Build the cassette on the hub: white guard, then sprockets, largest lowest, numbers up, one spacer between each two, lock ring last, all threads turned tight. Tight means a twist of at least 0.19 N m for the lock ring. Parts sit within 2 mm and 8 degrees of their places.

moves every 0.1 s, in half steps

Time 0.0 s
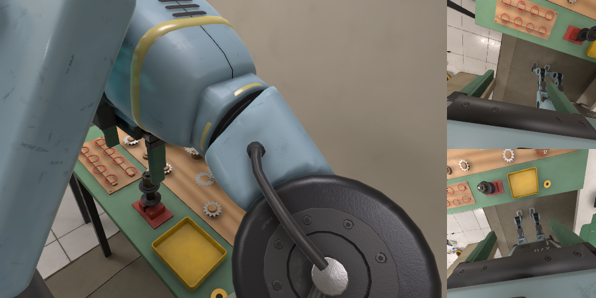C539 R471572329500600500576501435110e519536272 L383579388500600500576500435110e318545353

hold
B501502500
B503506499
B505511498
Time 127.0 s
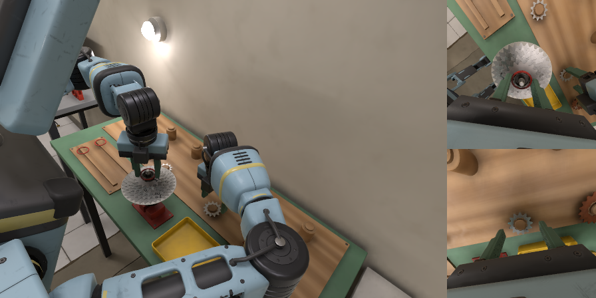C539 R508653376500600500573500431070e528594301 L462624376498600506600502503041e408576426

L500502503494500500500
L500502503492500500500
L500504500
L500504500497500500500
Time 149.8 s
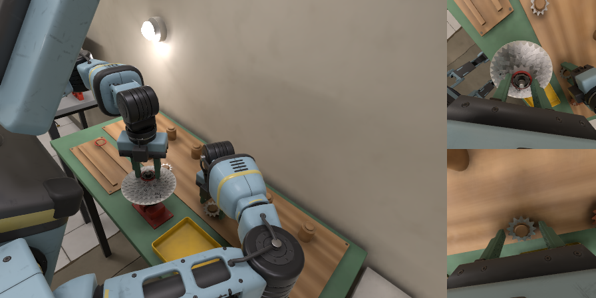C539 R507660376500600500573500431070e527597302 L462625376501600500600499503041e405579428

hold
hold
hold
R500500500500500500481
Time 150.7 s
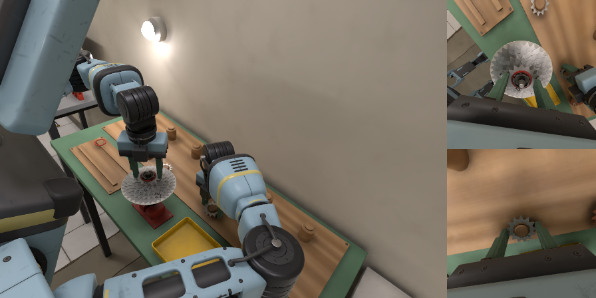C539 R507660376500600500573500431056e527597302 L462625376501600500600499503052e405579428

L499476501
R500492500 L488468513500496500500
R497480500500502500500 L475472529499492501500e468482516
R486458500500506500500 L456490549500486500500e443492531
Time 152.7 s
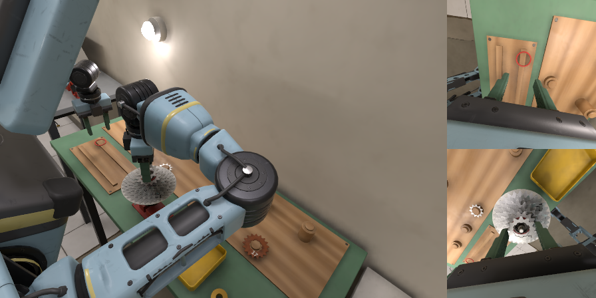C539 R461623375500600500517500401056e516575321 L400642445500600500576500565052e324591435

L467550537500484500500
L483544520501488501500
L496532504501492501500e500502500
L501516499e501496501
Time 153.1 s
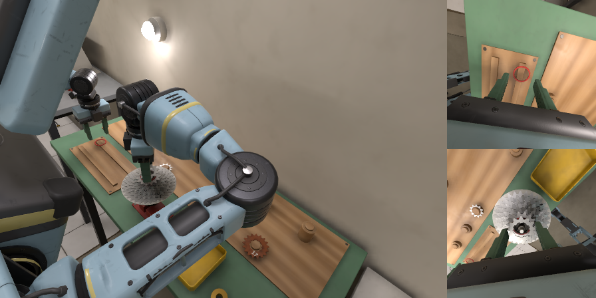C539 R462624375500600500517500401056e516575321 L396652450500600500569500573052e321592434

hold
L500500500
hold
R500502500499500499500
R500506500491500497500
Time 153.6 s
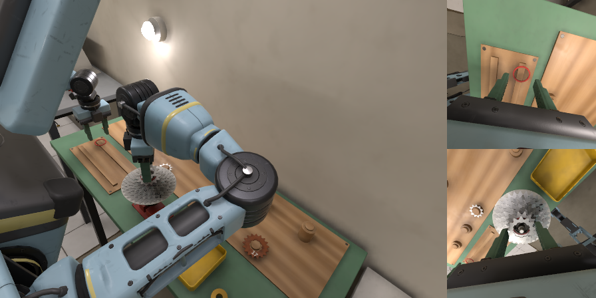C539 R462624375500600500517500401056e516575321 L396652450500600500569500573052e321592434

R499508501486500497500
R499510501490500499500
R500510500
R501508499
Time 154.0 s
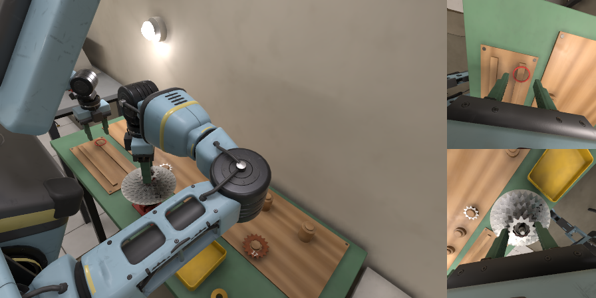C539 R461626375501600493517493402056e514576324 L396652450500600500569500573052e321592434

R500504497
R501502496
R501502496503500500500
R499502496504500501500
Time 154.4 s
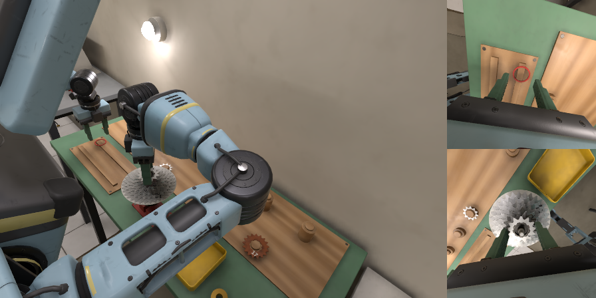C539 R462626375501600494517493402056e515576323 L396652450500600500569500573052e321592434

R497502497504500501500
R500502497
R501502499
R501504499503500500500
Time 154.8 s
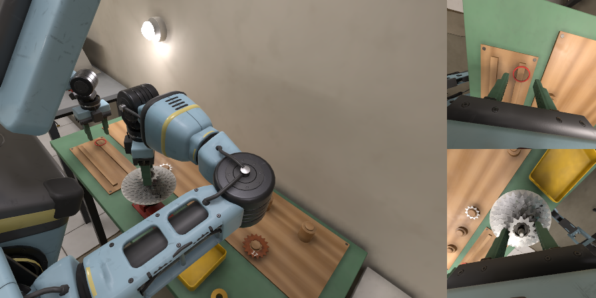C539 R462627375501600496517496402056e515577322 L396652450500600500569500573052e321592434

R500504500507500501500
hold
hold
hold
hold
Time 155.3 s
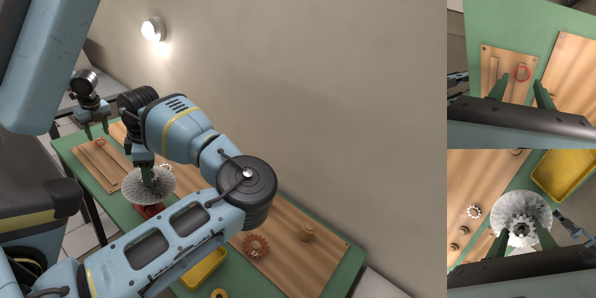C539 R462627375500600500517500401056e516577321 L396652450500600500569500573052e321592434

L500510500
R500500500500500500511 L500520500
L501528499
L501530499
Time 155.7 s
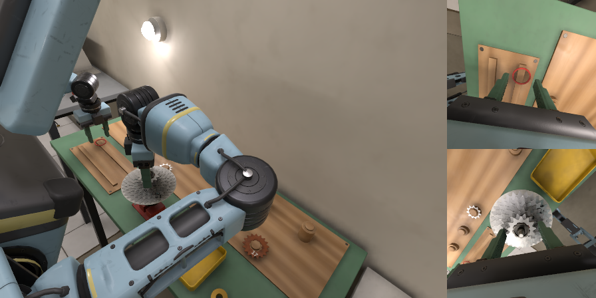C539 R462627375500600500517500401067e516577321 L396656450500600500569500573052e321593434

L500524500
R500498500 L500514500499500499495
R500488500 L499508499
R501474499 L499502499500500500481
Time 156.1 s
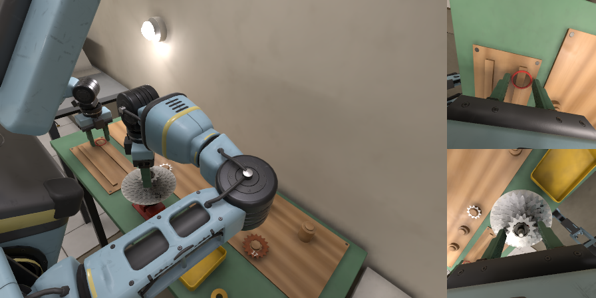C539 R462626375500600500517500401067e516577321 L396660450500600500569500573047e321594434

R511460488500496500500 L500500500
R525452474500494500500
R544456454500490500500
R560466435500486500500e541486426 L500498500
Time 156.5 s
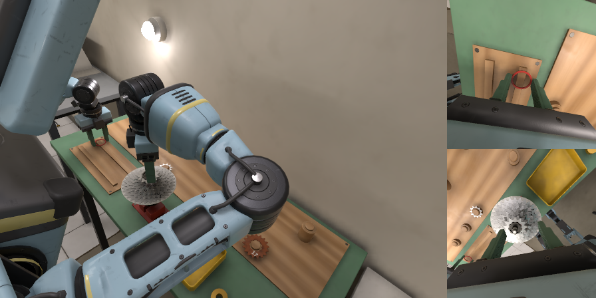C539 R467617369500600500522500402067e520573315 L396660450500600500569500573041e321594434

R569472428500484500500e545490410 L500492500
R571476427500482500493 L503482497
R571478427497482500500 L512468487500504500500
R571476427497484500500e525486396 L525458474500510500500e504496504
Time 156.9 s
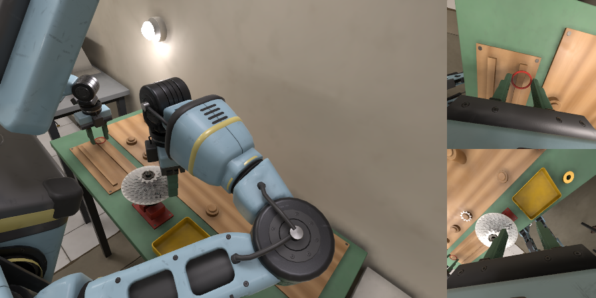C539 R482611353500600500534500406060e529573294 L397656449500600500570500572041e321593434

R571476427499484501500e519482391 L540454455500516500500e530490515
R569476425500482500500 L553456440500518500500
R572478422499482499500 L562456432500522500500
R571474427499484499500 L562454432499522501500
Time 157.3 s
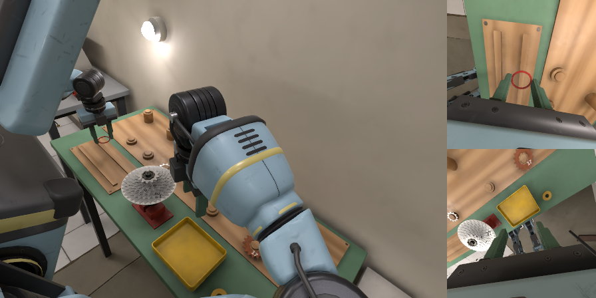C539 R497606336500600500546500411060e531572271 L408646437501600500579499561041e330591438

R571478429499484499500 L561458431499522501500
R565484432500484500500e493514412 L564458431500522500500e577482521
R551504447500486500500 L564456431500522500500e584476517
R533526465499488499500 L561456431500522500500e582476513
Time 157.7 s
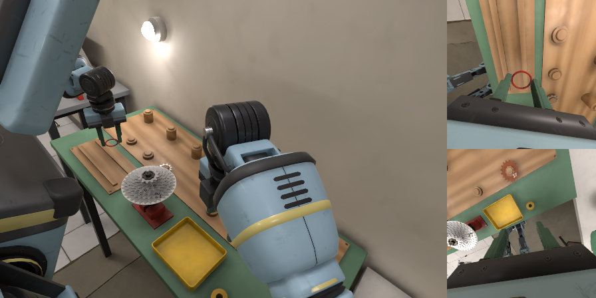C539 R510603322500600501556501417060e530576253 L421636421500600500588500547041e347587442

R517534486499492499500 L561458434500522500500e588476507
R504528499500496500500 L562458435500522500500e589478503
R500516500 L562458432499522499500e592472494
L564458431497522500500
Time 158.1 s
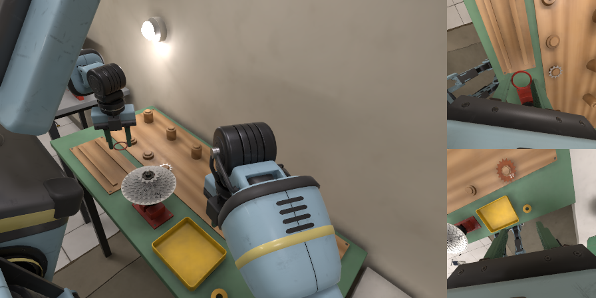C539 R512609320500600500559500420060e529579249 L433628408500600501594500534041e367582442

L564456431500524500500
L562458432500524500500
L562466432500520500500
L565476429500518500500
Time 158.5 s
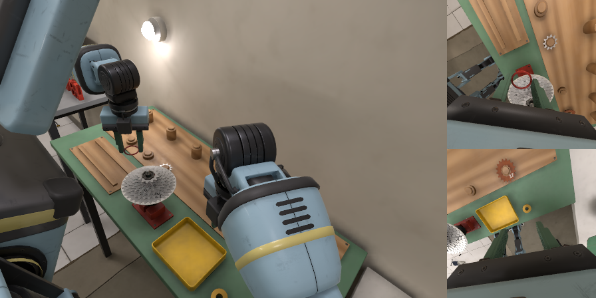C539 R512609320500600500559500420060e529579249 L448618391500600500599500515041e388576437

L565490429500518500500
L560502435499516499500
L542516454500512497500e550500471
L524524473e527502484
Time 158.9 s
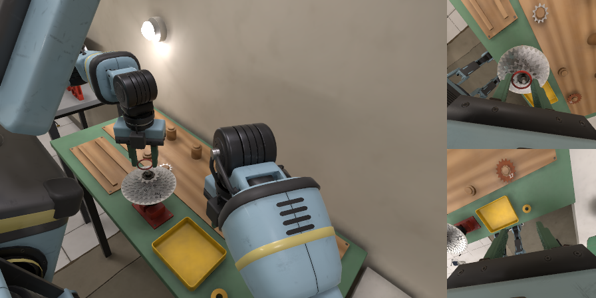C539 R513609320500600500559500420060e529579249 L460618377499600500600501504041e404575428

L511522488499502499500
L503516497
hold
L499502501
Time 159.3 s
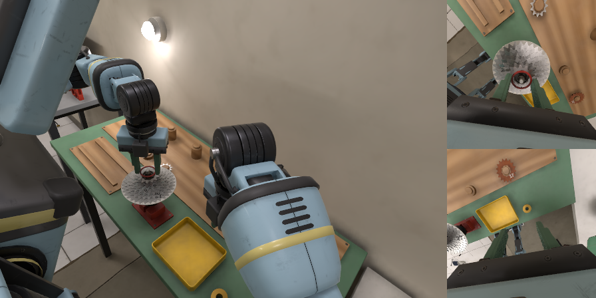C539 R512609320500600500559500420060e529579249 L462622376500600500600500503041e405576428

hold
hold
L500504497507500501500
L501508496514500500500
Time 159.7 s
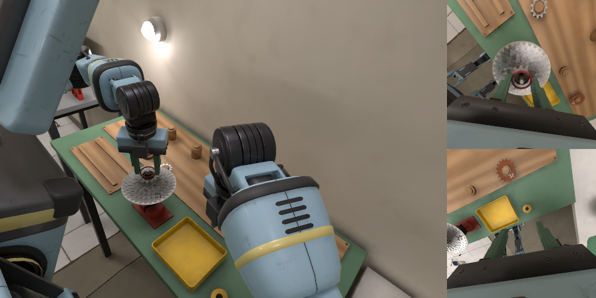C539 R512609320500600500559500420060e529579249 L462622376500600503600500503041e406576427

L501510496
L499510499
L500508503
L500504506
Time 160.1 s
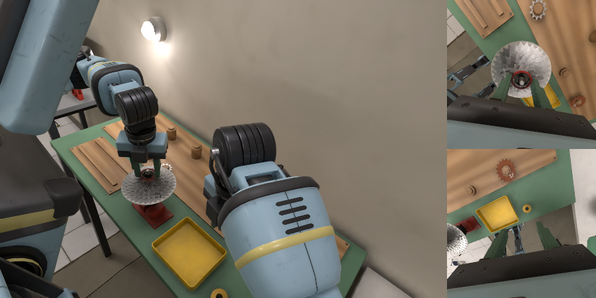C539 R512609320500600500559500420060e529579249 L462624376500600506600500503041e407576426

hold
L500502503497500500500
L500502503493500502500
L500502503492500500500
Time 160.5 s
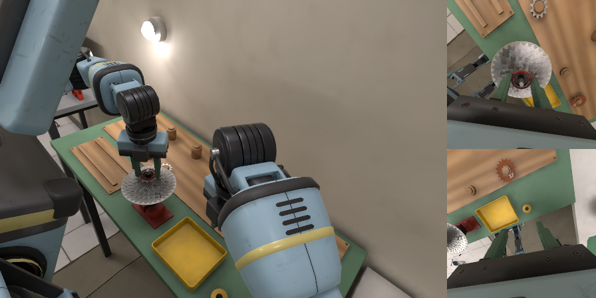C539 R512609320500600500559500420060e529579249 L462624376500600502600500503041e406577427

L500502500493500499500
L500502500496500499500
hold
hold
hold
